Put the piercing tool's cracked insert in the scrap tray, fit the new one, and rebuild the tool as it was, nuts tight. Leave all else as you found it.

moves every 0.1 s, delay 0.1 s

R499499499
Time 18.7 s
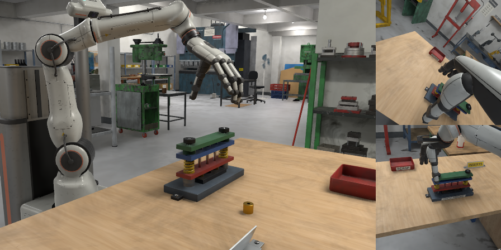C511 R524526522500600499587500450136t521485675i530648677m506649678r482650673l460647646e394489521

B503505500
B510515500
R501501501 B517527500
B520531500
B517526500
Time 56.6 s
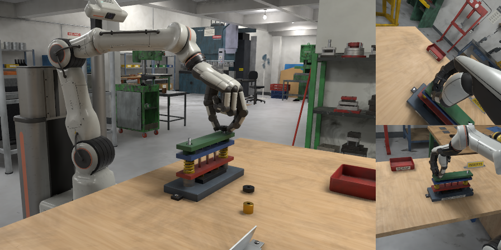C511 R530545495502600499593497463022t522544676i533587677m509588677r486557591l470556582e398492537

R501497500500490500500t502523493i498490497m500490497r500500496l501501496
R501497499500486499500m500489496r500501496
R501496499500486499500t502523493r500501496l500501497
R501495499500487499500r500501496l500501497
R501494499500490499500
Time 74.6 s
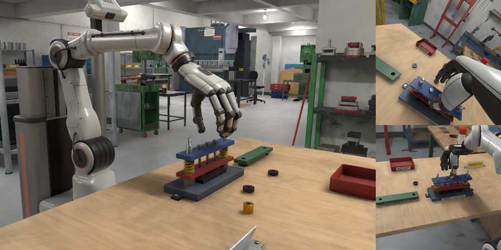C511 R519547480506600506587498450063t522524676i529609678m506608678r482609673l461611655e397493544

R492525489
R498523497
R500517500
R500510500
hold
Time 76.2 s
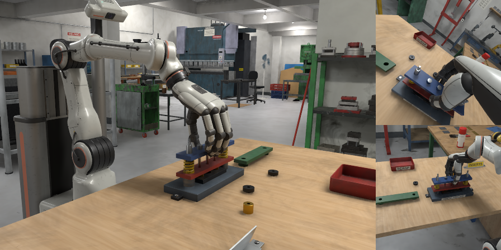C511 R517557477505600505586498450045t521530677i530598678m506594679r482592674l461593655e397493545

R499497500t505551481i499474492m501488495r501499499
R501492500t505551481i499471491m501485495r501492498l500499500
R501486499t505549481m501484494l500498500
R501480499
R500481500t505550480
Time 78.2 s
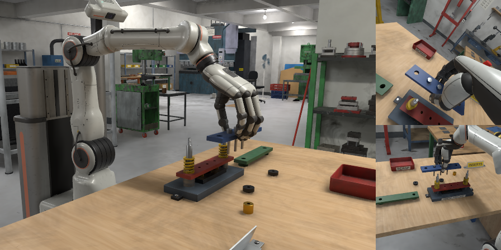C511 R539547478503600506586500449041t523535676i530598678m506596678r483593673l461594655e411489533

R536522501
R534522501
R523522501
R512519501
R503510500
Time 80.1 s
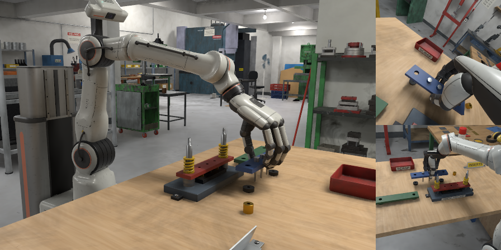C511 R556567479505600505586499449041t522534676i530598678m506596678r483593673l461594655e427489526

R498514500500500499500t501550481
R499514500
R499511500
R499507500
R498501500
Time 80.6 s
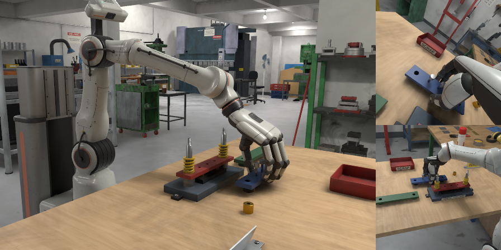C511 R557577479505600506586498449041t521534676i530598678m506596678r482594673l461594655e428489525

R498498500
hold
hold
Rt501548482i499473491m500485494r500493498
R499500500t500524494i500487497m500493498r500497499
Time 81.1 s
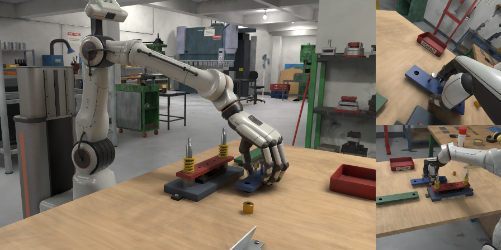C511 R556578479506600506586498449041t521534676i530598678m506596678r482594673l461594655e428489525

Rt500499500i501500500m501500500r501500500
Ri500501500m501501500r500501500l500501500
Rt500499500i500502500m500502500r500502500l500502500
Rt500499500i499502500m500502500r500503500l500503500
Rt500498500i500503500m500503500r500504500l500504500
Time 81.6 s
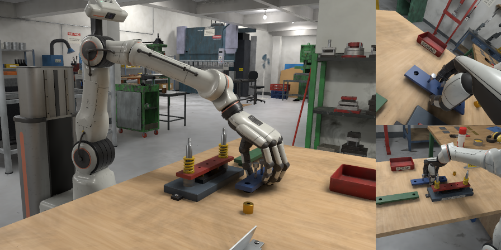C511 R556578479506600506586498449047t521531677i530600678m506598678r482596673l461595655e428489525

Rt500492500i500508500m500508500r500510500l500514500
Rt500492500i500510500m500510500r500512500l500515500
Rt500495500i500506500m500507500
Ri500501500
Rt500501500
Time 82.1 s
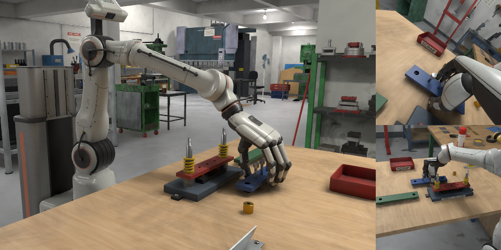C511 R556578479506600506586498449064t521524677i530610678m506608679r482608673l461611655e428489525

hold
R499492500
R499483500
R496470500
R491461500
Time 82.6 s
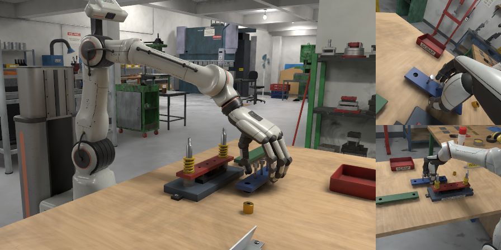C511 R556574479506600506586498449062t521525677i530608678m506608679r482609673l461611655e427489526

R481458499
R469465499
R459477498
R453490498
R451499498
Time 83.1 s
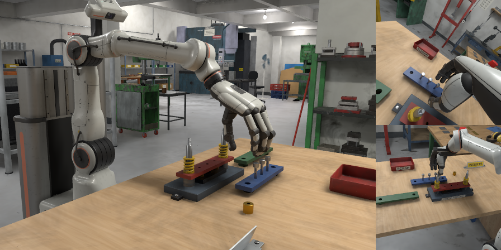C511 R542556478507600506586497449062t521525677i530608678m506608679r483609673l461611655e415489531

R450502497
R454508497500499501500
R461517498
R473523498
R488524499
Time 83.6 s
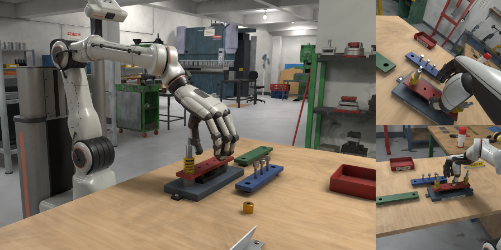C511 R518561477507600506586497450062t521525677i530608678m506608679r483609673l461611655e398492544

R498521499
R500515499
R500508500
R500502500
hold
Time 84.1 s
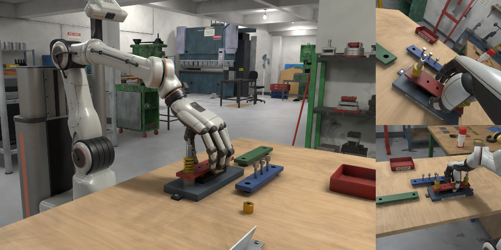C511 R516569477506600506587498450062t521525677i530608678m506608679r483609673l461611655e398493545

R499500500
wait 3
R500500500
hold
hold
R500500500t500501500i500498500m499498500r500499499l500501500
Rt500507500i500493500m499493500r500493499l500495500
Rt500512500i500487500m500487500r500488500l500490500
Rt500512500i500487500m500487500r500488500l500489500
Rt500511500i500486500m500486500r500488500l500489500
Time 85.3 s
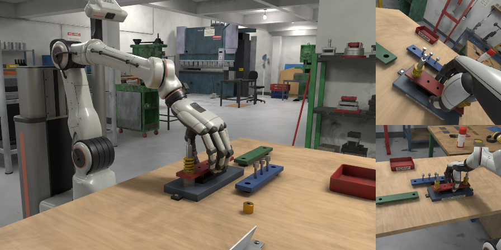C511 R517569477506600506587498450050t521530677i530602679m505601679r483603672l461607655e397493544

Rt501509498i500492498m500497498r500493500l500492500
Rt502529492i499483495m501493496
R499501500t505548482i499475491m501489494r500494498
Rt505551480i499472491m501487495r500493498
R500497500t505552479i499469490m500484494l500498500
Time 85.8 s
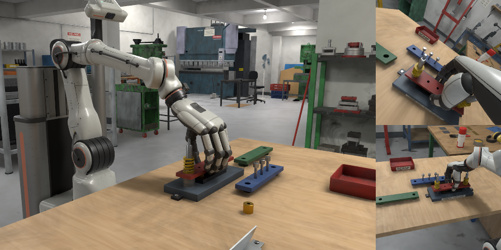C511 R517569477506600506587498450041t522535677i530598679m506596678r482594673l460595655e398493544

R501492500l500497500
R501486500r501492498
R500479499
R500476499
R500473500
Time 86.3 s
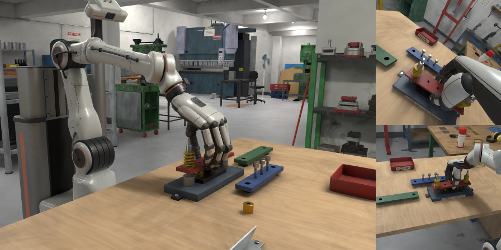C511 R517564477505600506587498450041t522535677i529598679m505596678r482594673l460592655e397493545

R500479500
R500488500
R500495499
hold
hold
R500495500
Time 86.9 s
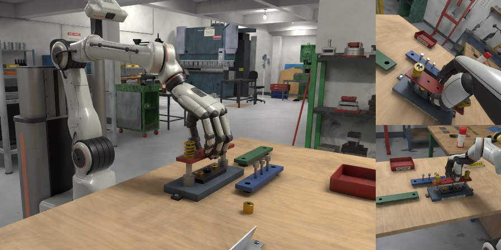C511 R517559477506600506587498450041t522535677i529598679m505596678r482594673l460592655e397493545

R500489500t504551480m501484495
R500482500
R499477500
R499479500
R500485500
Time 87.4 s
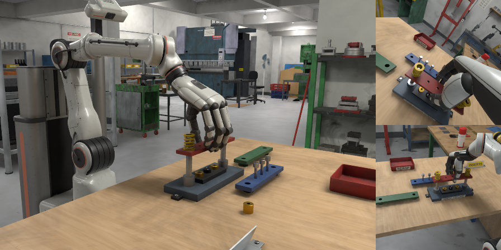C511 R517552477506600506587498450041t522534677i529598679m505596679r482594673l460592655e397493545

hold
hold
hold
R499494500t503552479r501492497
R498490500501501500500
R498482499
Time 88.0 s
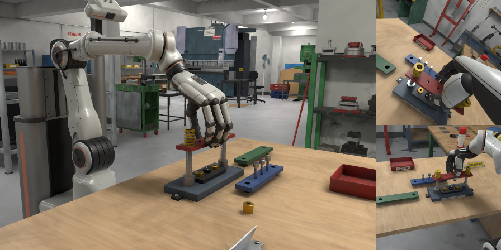C511 R517550477506600506587498450041t522534677i529598679m505596679r482593673l460592655e397493545

R499475500
R502468505
R507468511
R515478520
R521493528
